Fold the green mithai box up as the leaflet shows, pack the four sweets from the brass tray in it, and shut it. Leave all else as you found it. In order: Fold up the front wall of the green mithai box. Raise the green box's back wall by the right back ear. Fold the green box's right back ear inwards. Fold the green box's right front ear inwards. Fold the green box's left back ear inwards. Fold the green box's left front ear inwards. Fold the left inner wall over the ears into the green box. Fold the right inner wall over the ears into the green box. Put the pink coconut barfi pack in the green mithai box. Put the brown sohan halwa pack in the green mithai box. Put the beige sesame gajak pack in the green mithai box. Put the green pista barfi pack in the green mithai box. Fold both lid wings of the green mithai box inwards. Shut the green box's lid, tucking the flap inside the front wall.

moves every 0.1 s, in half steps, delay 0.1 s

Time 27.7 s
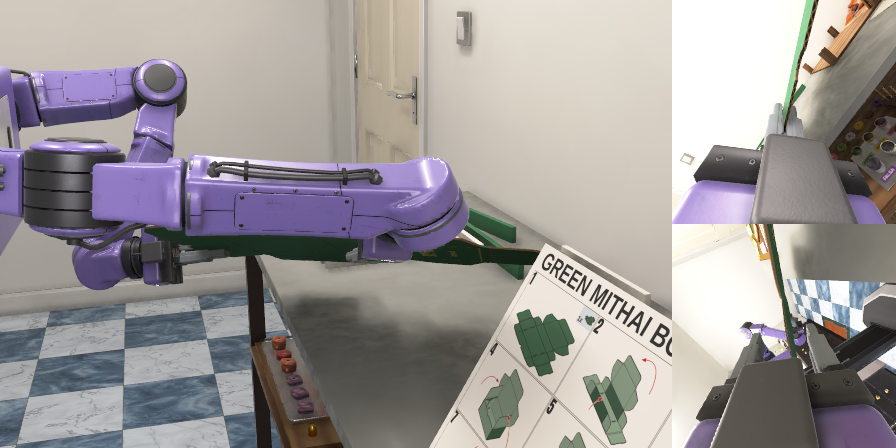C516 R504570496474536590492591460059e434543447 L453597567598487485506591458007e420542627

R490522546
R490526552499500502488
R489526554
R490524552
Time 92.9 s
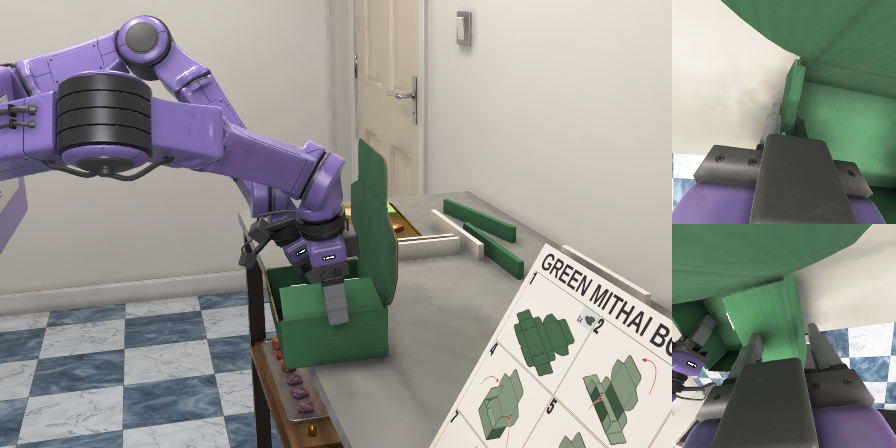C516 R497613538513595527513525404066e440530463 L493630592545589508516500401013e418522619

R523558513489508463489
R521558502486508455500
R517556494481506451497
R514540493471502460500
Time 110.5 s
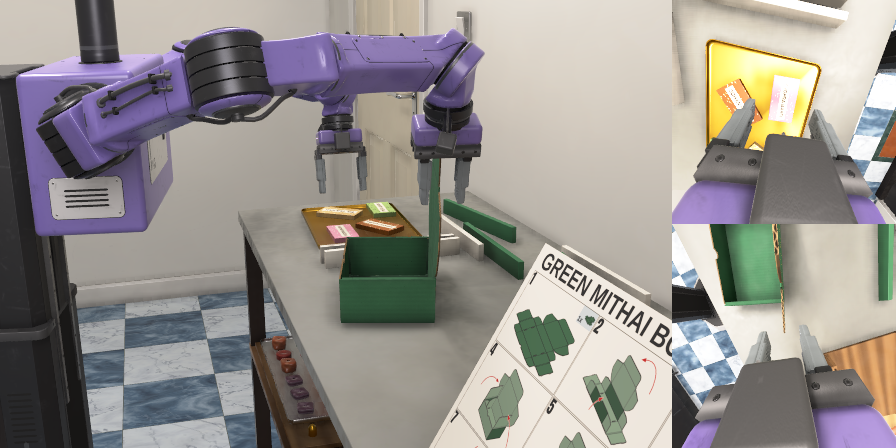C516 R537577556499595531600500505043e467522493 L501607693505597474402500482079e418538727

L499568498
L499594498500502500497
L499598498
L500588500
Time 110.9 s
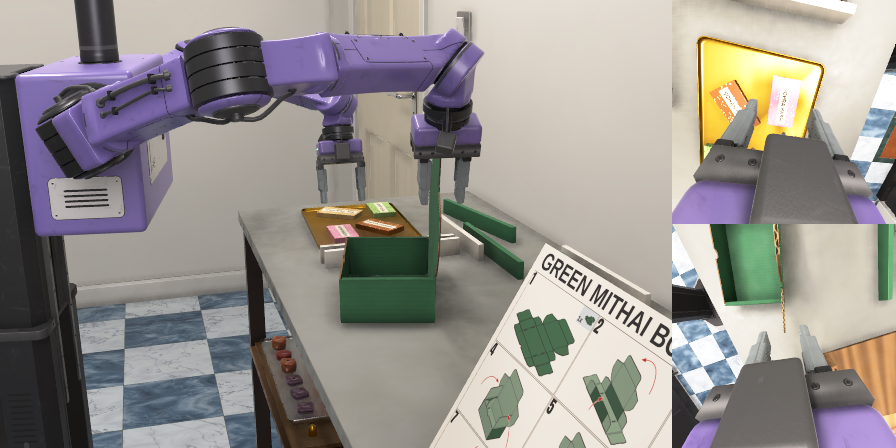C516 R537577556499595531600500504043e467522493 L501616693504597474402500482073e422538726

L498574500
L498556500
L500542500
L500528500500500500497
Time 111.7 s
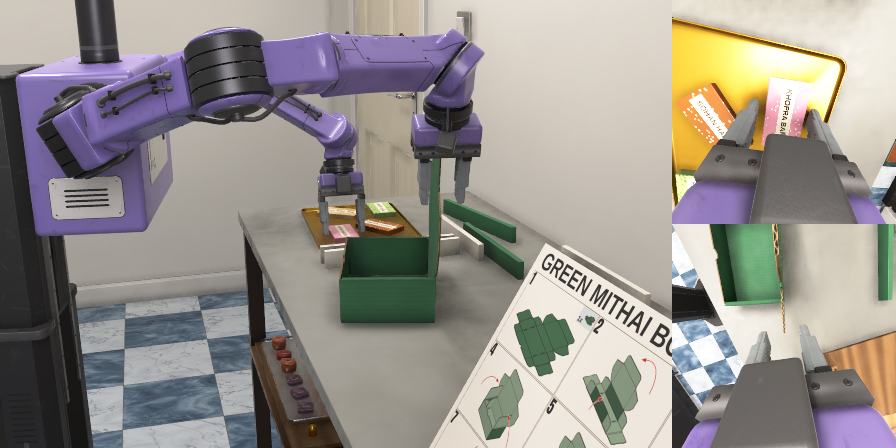C516 R537577556499595531600500504043e467522493 L501631693504597474402500483070e426539725

L500498500500500500497
hold
L500498500500500500497
hold
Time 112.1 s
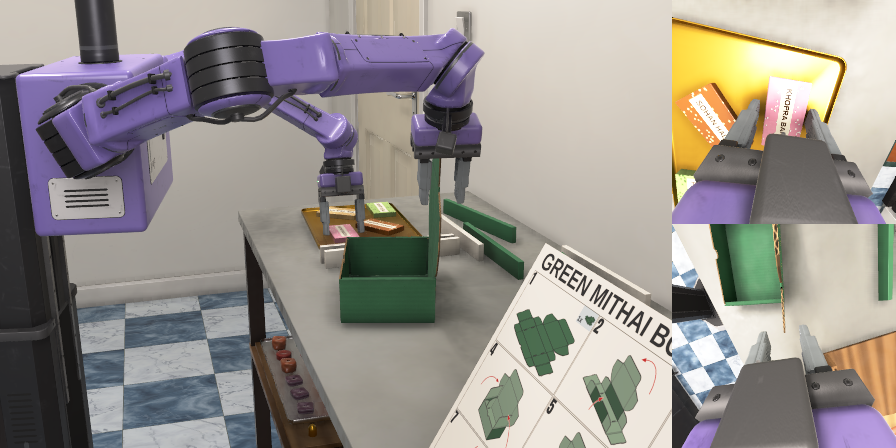C516 R537577556499595531600500504043e467522493 L501630693504597474402500483067e426539725

L500500500500500500497
hold
L500500500500500500497
hold
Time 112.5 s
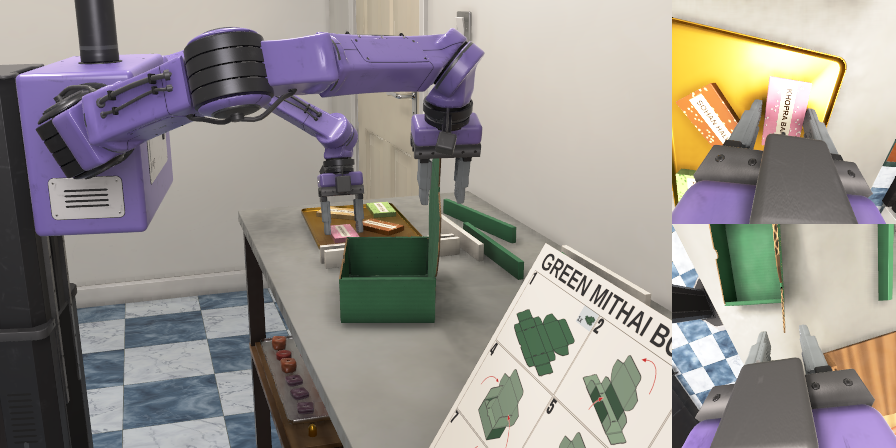C516 R537577556499595531600500504043e467522493 L501630693504597474402500483061e426539725

L498500500500500500497
hold
L500500500500500500497
L500500500
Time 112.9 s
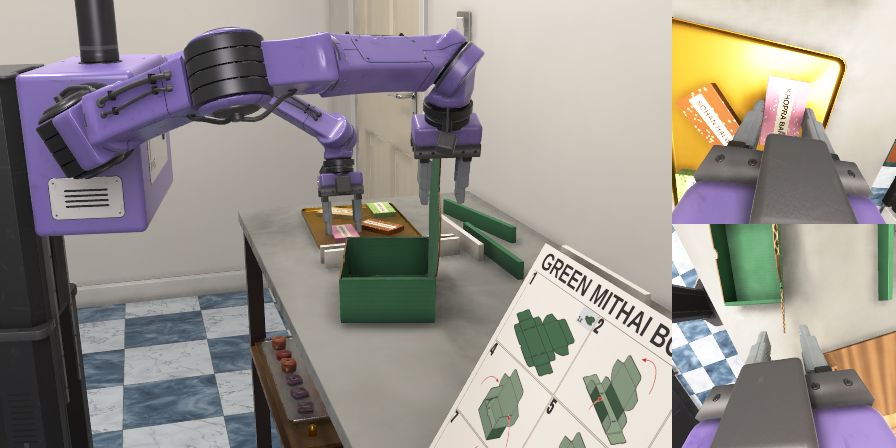C516 R537577556499595531600500504043e467522493 L501630693504597474402500483054e426539725

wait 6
L500464500500498500500
L501428496500494500500
L506398475500482500500e465494510
L509392449500470500500e481488503
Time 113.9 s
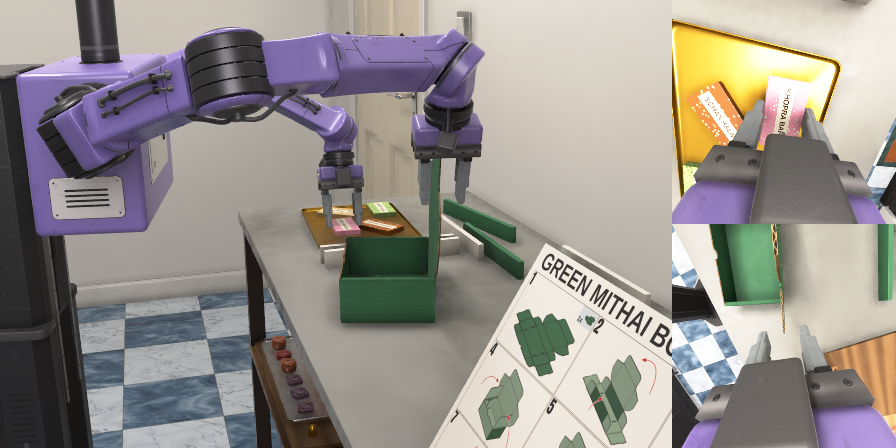C516 R537577556499595531600500504043e467522493 L501622692505597474402500480054e423538726

L515408415500460500500e503476497
L522428390500454500500e530464487
L524452372500452500500
L525468362500450500500
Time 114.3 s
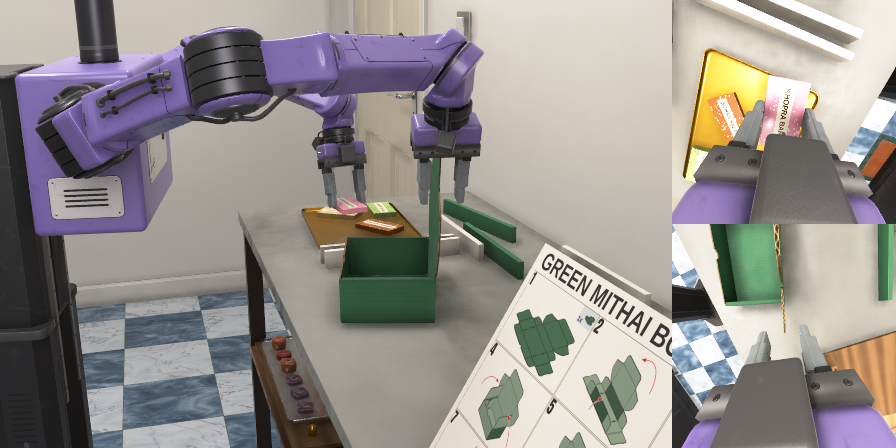C516 R537577556499595531600500504043e467522493 L504611680510597476408500461054e423535726

L523478359500450500500
L524484357498450500500
L524488357498450500500
L524492356498452500500e599436410
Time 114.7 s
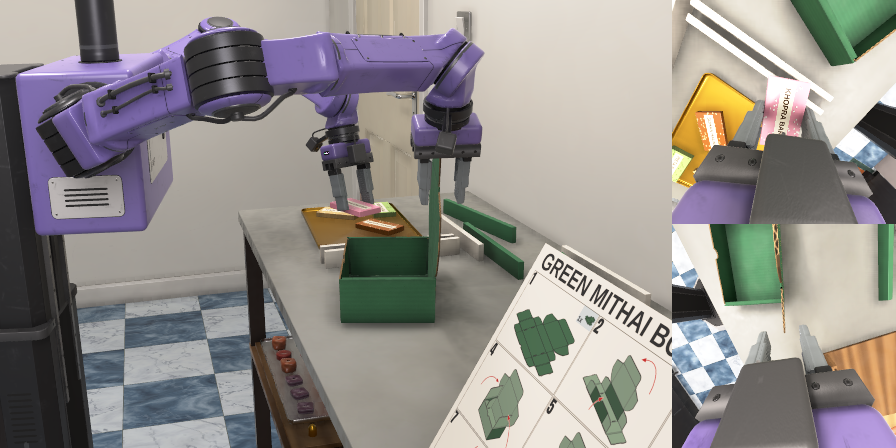C516 R537577556499595531600500504043e467521493 L508607656517597481424500435054e439523716

L524494356498452500500e598442397
L526496356498450500500e594446383
L526496356498450500500e588450372
L526498356498450500500e581456362
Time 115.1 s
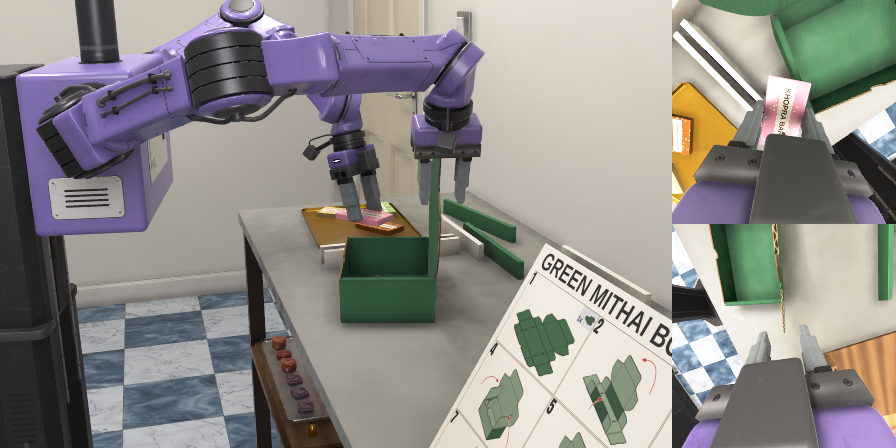C516 R537577556499595531600500504043e467522493 L512606634521597486443500418054e454514699

L526498356499450498500e570464353
L526500356499450498500e561474348
L528500357499450498500e550484344
L528502358498452500500e541496345
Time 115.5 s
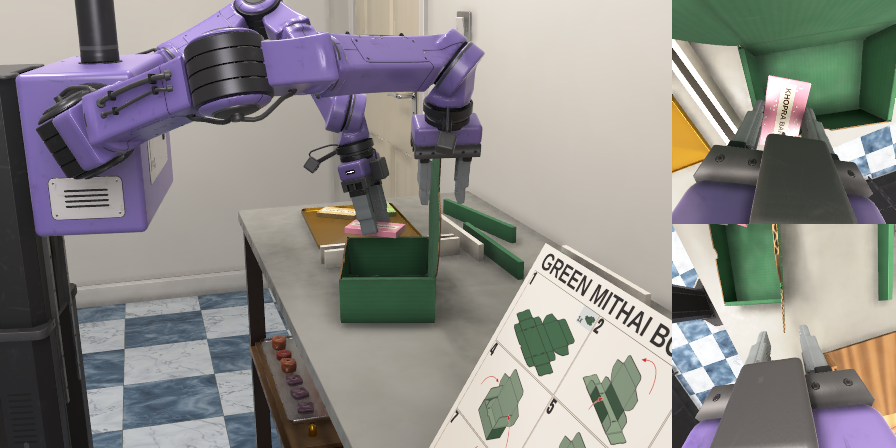C516 R537577556499595531600500504043e467522493 L517606612524597492467501405054e464509676

L528504365498454500500e532508351
L525504378498458500500e521516367
L518502414498470500500e512514406
L511500449e505510448
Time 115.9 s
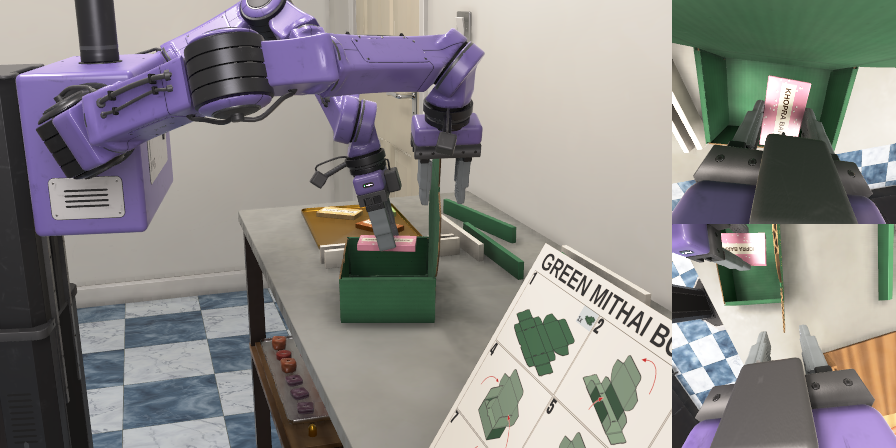C516 R537577555499595531600500504043e467522493 L521607593525597498490500401054e469510655

Le503506478
hold
hold
hold
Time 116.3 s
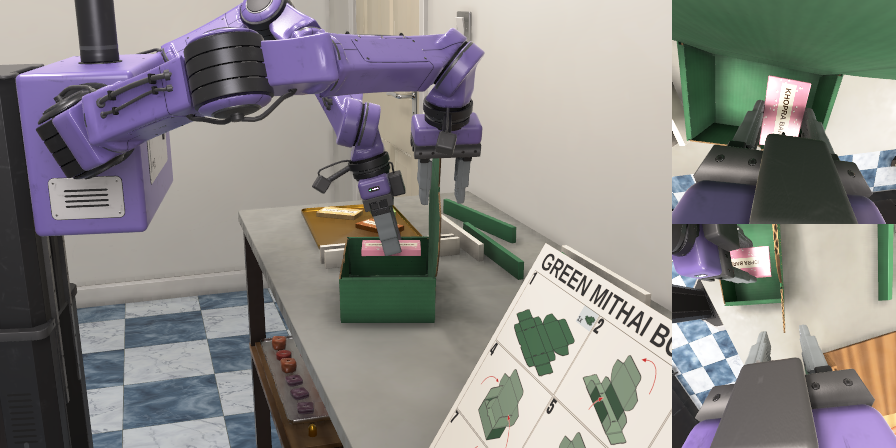C516 R537577556499595531600500505043e467522493 L521607591525597498493500400054e469511653

hold
hold
hold
hold
L498498500
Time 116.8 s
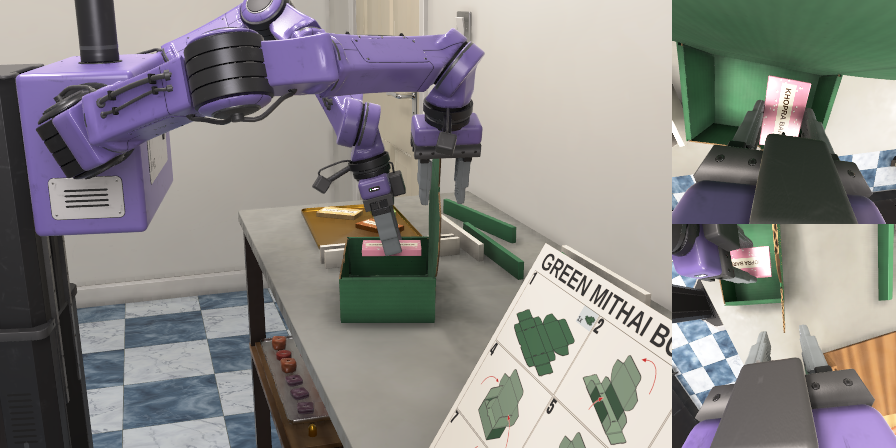C516 R537577556499595531600500504043e467522493 L521607590526597498493500400054e469511653

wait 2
L498530500
L500564502
L500590502e520546476
R500500500 L500600502e521552474
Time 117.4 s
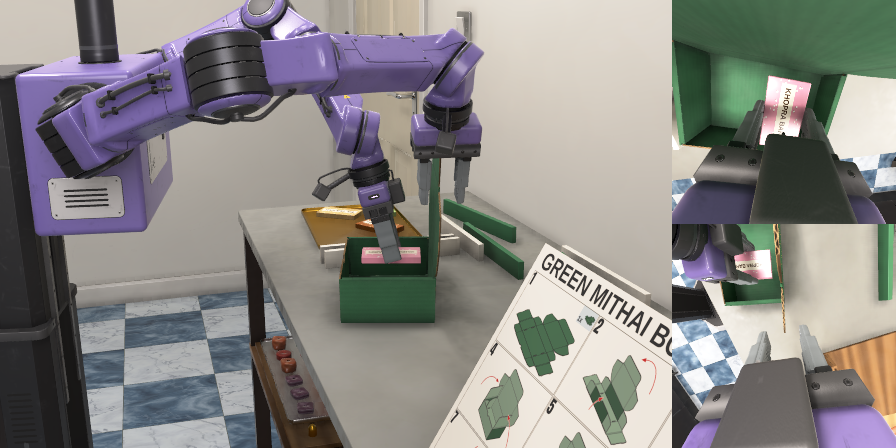C516 R537577556499595531600500504043e467522493 L521614590526597498493500400054e470514651

L498590500e518550478
L498578500e514542479
L498558500e510534484
L498544500e507526487
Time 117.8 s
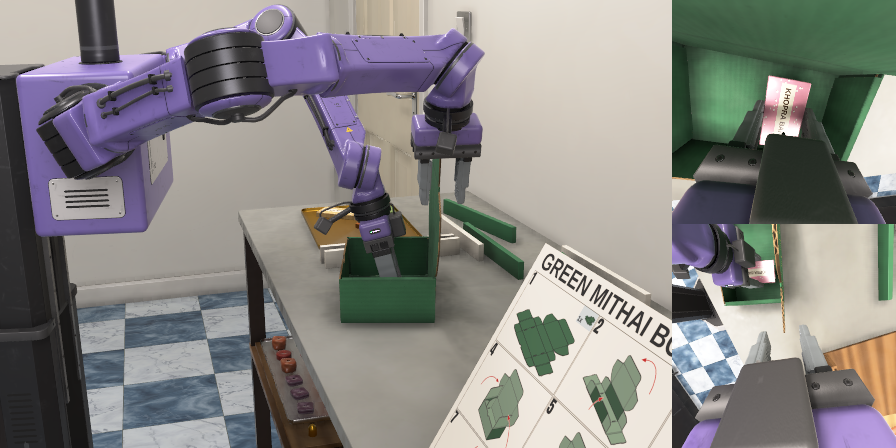C516 R537577556499595531600500504043e467522493 L521626590525597498493500400054e473520648

L498528501e506518493
L500514502500500498511
hold
hold
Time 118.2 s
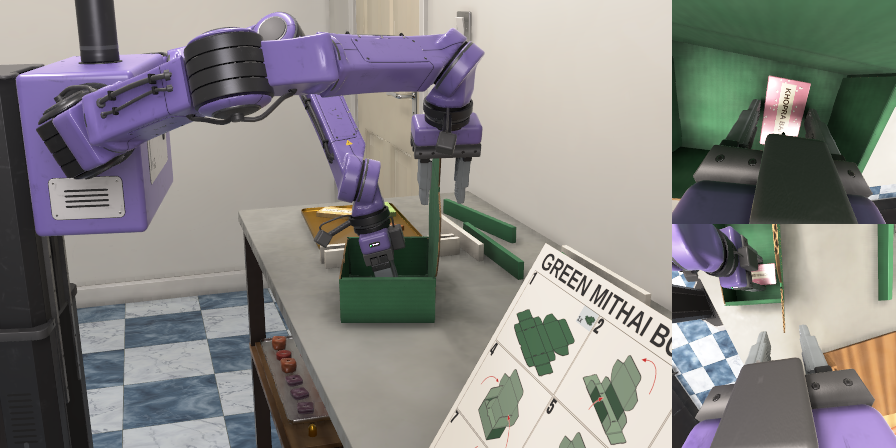C516 R537577556499595531600500504043e467522493 L521630590526597498493500400065e473523647

hold
L500494500
L500458500
L500416500
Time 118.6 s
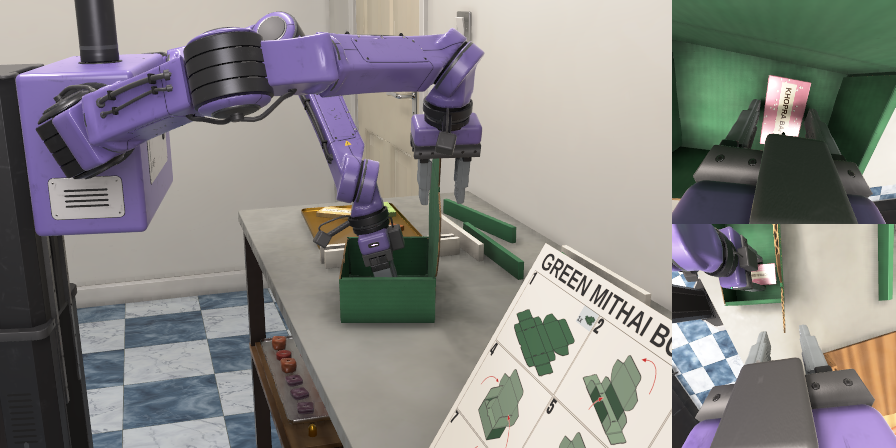C516 R537577556499595531600500504043e467522493 L521629590526597498493500400065e473522647

L500380500e477434533
L499366504e475434541
L500370523500506502500
L500386548500514502503
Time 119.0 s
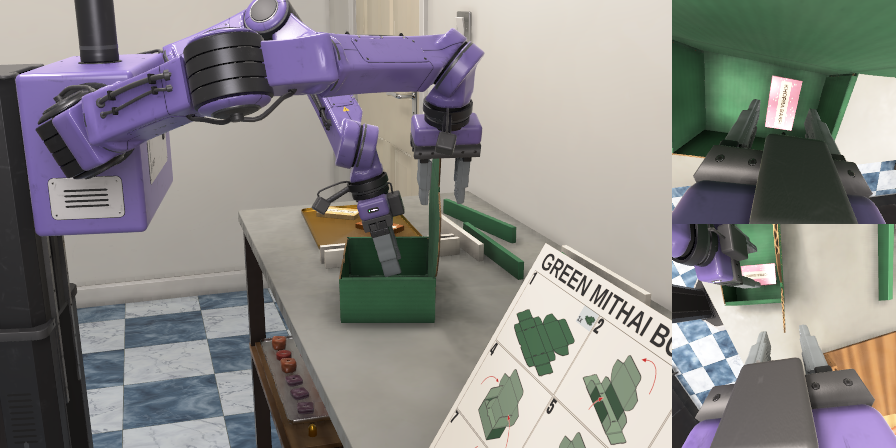C516 R537577556499595531600500505043e467522493 L521613591527596498493500400065e471515650

L502420583500520502500
L502454612500522500500e475478615
L502484630502524500500e474496626
L500502638502524500500e472510627
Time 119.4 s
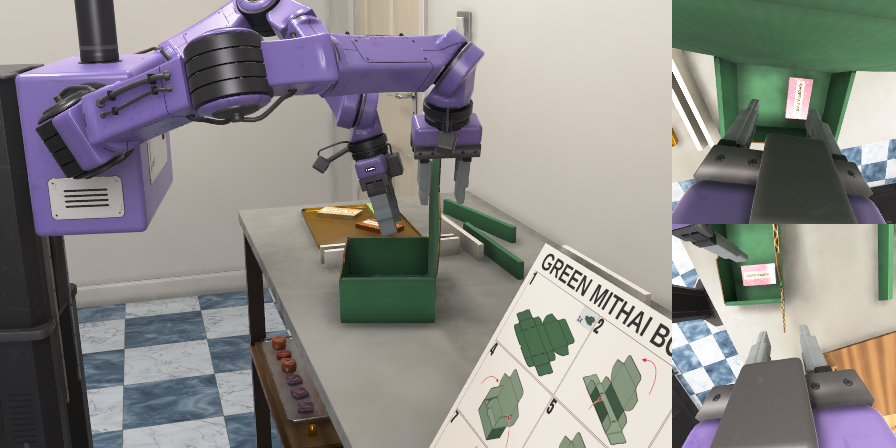C516 R537577556499595531600500504043e467522493 L521600606526596495481500402068e465507669

L501512641502524500500e466518626
L501516641500524500504e461526622
L499516640500524500500e453532618
L499516640500524500500e449536613
